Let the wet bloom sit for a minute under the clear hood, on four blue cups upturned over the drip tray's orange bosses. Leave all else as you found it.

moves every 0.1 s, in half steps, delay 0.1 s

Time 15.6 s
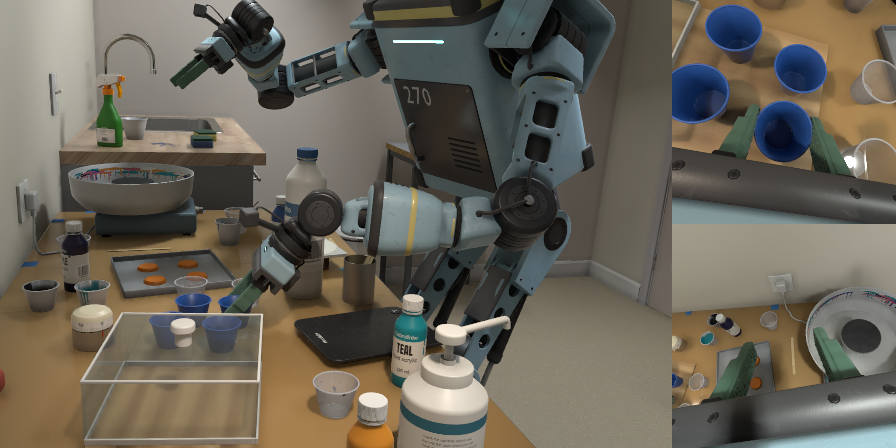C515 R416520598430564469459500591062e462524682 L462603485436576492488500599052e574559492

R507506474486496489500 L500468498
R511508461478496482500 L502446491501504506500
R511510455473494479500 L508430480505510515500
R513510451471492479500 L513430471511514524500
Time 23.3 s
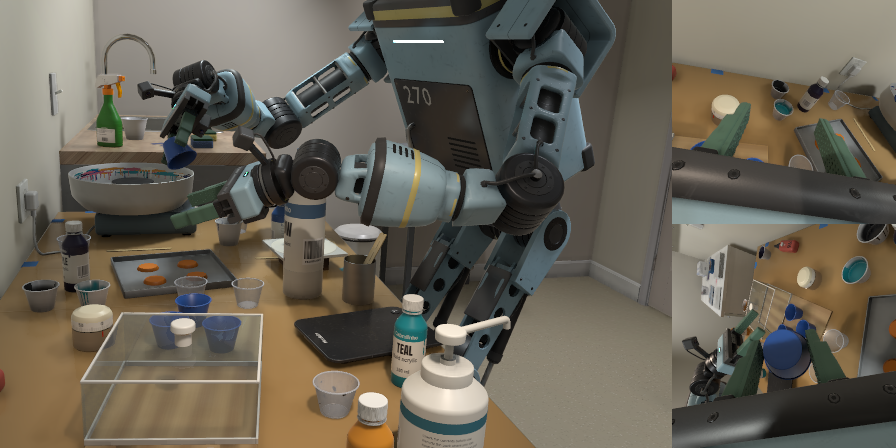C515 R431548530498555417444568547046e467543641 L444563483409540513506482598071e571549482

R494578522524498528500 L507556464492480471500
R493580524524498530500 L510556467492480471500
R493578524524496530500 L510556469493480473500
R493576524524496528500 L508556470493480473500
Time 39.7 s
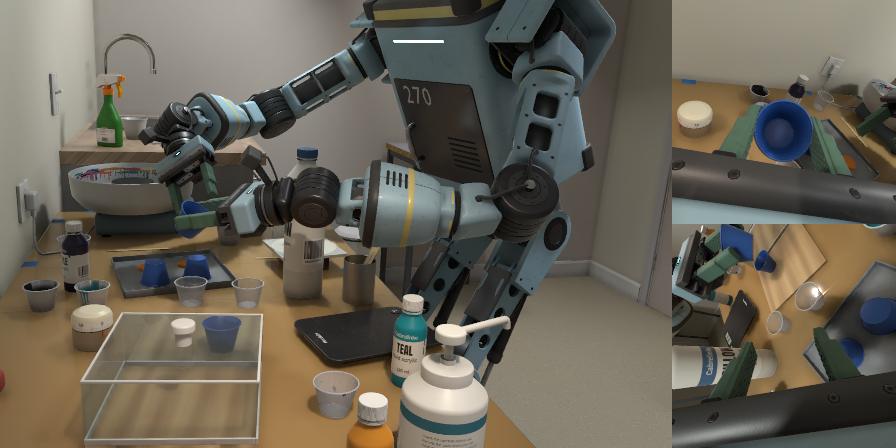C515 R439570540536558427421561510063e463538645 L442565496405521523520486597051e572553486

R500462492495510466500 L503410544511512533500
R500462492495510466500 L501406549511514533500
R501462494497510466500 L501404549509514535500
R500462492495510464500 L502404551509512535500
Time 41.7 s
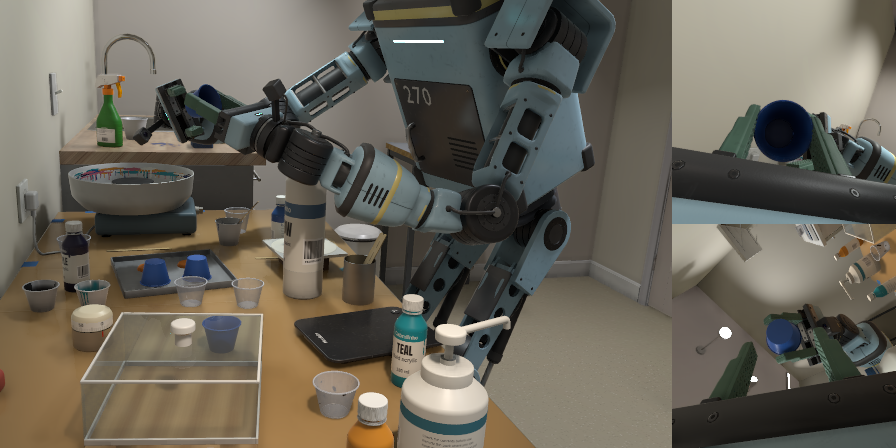C515 R437527531536491407540591507063e466542642 L444521520417465542548491587051e563564507

hold
hold
R510494490
R520490478
R522488469
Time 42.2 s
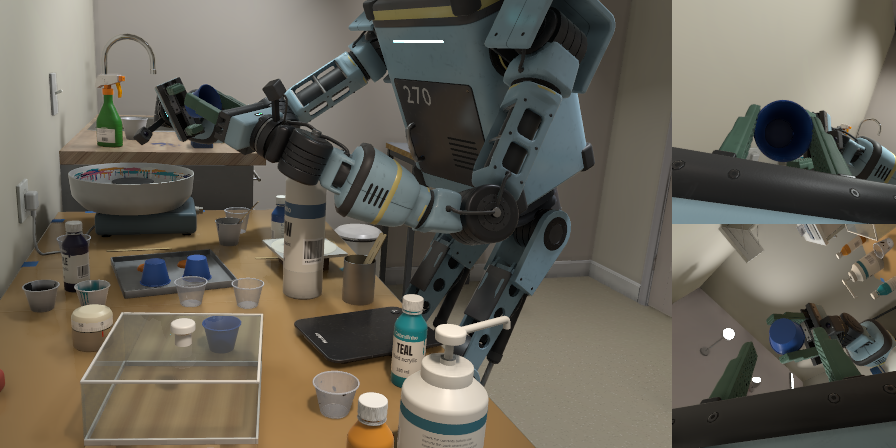C515 R438526531536491407541591507063e466542642 L444521520417465542548491587051e563564507

R520492466500500500497
R517494464
R513496463500500500497
R513496465
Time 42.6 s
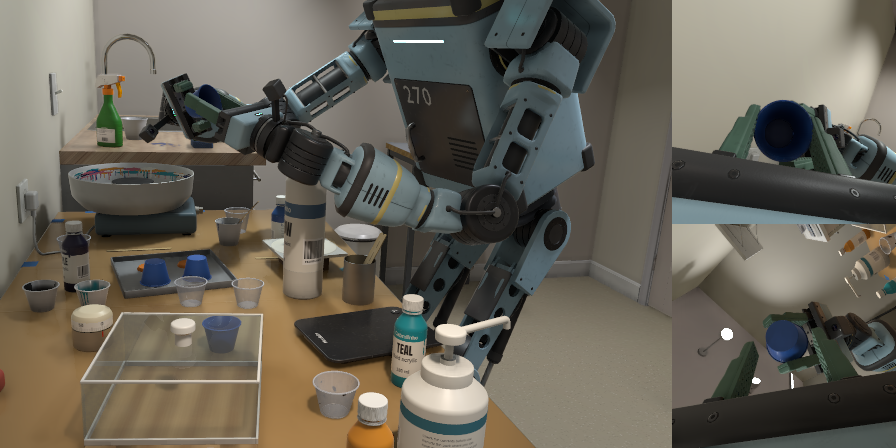C515 R442524523536490407541591507060e466541638 L444521519417465542548491587051e563564507

R511498471500502500497
R505498485
hold
hold
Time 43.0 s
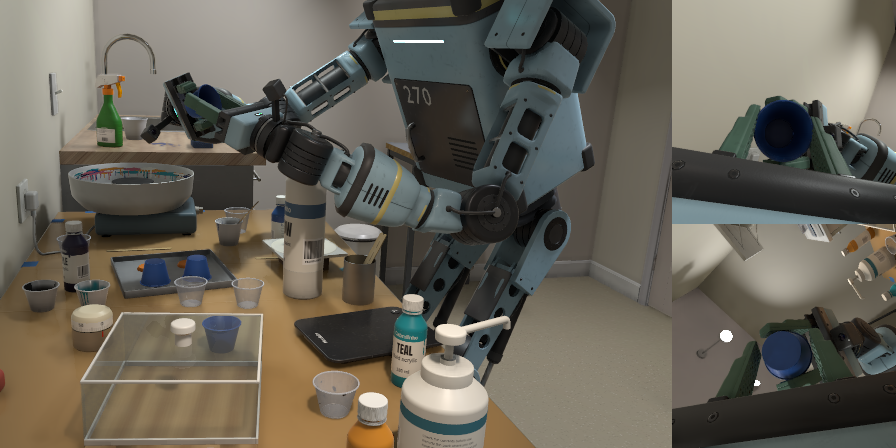C515 R445524517535490407541591506054e467541633 L444521519417465542548491587051e563564507

R500500500500500500497
R500500500500500500496
hold
R500500500500500500497
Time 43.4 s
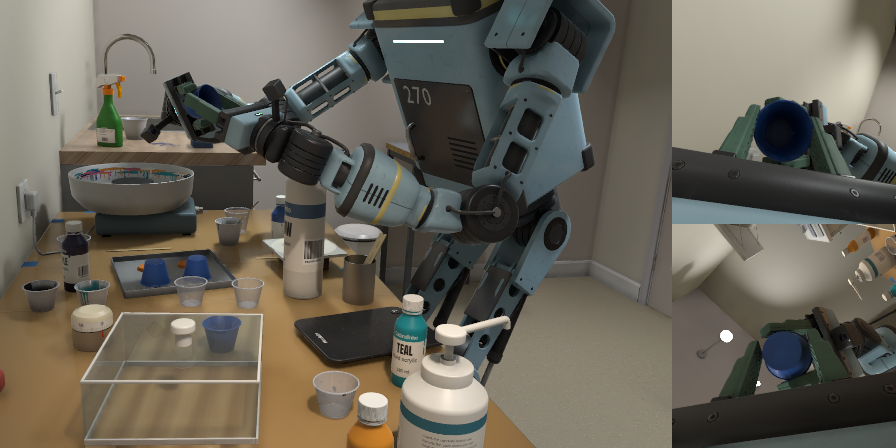C515 R445523517535490407541591506050e467541633 L444521519417465542548491587051e563564507

hold
R500500500500500500497
hold
hold
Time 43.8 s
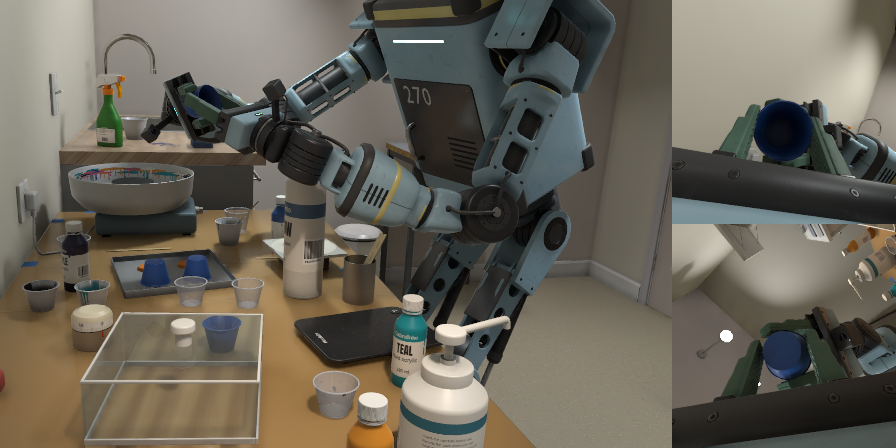C515 R445523517535490407541591506046e467541633 L444521519417465542548491587052e563564507

L500500500500500500519
hold
hold
hold
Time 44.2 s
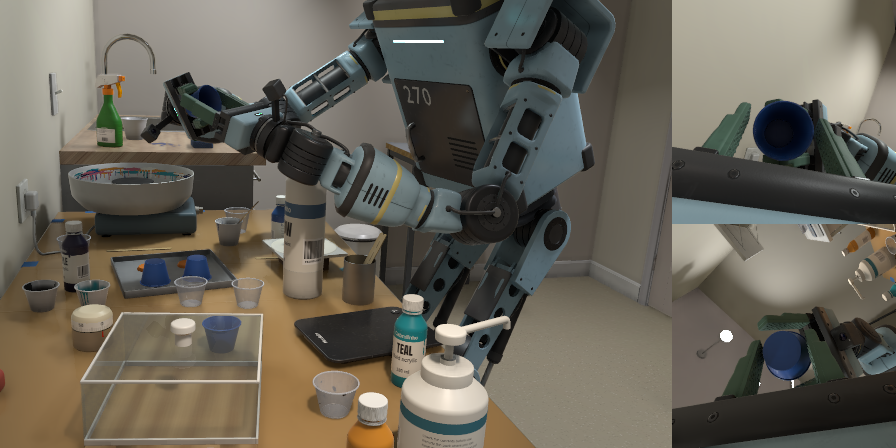C515 R445523517535490407541591506045e467541633 L444521519417465542548491587071e563564507

R498502502 L502500498
R486510511500500502500 L514508489500498498500
R474522522503498505500 L526520475499496494500
R472540532507498517500 L526538454499490484500
R474556542513498526500 L522550438499484476503
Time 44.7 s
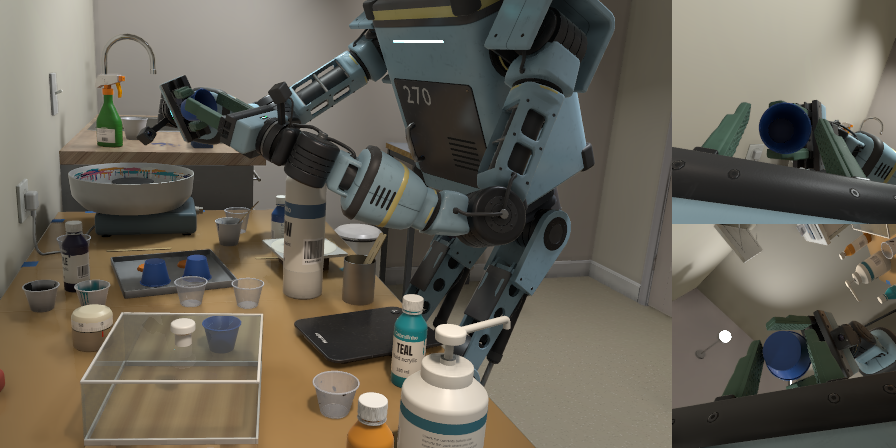C515 R442526520536492407539592507045e466540634 L446523517415467541546491588071e566564505

R480564543516498531500e494500530 L517556433498482472500
R482562540514498532500e495500527 L511552435498482472500
R486552533513498526500 L508542447499486476500e534450424
R489538527510498520500 L506534460500488480500e523446432
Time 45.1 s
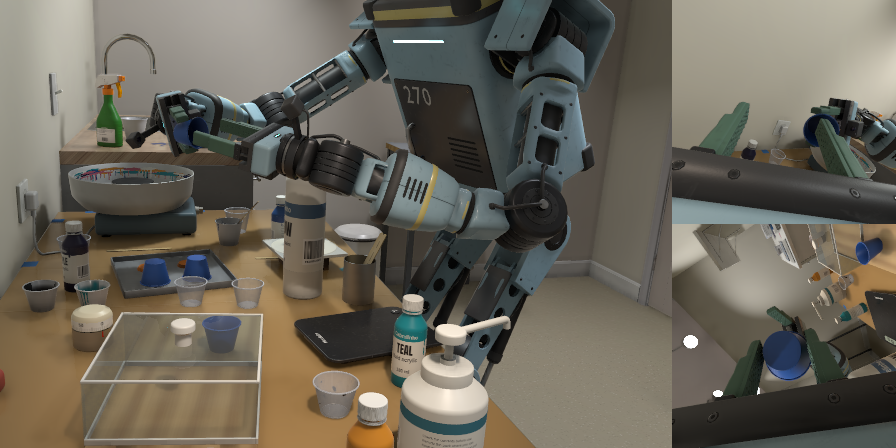C515 R437539529537510408518597517045e465540640 L450535503406485529532484593074e578558490

R492534522509498516500 L508528466499490484500e518462456
R490536522510498518500 L509528462499490484500e515504501
R486548531513498524500 L510542449499486476500e512530528
R483558538514498530500 L511554435498480470500e510528529
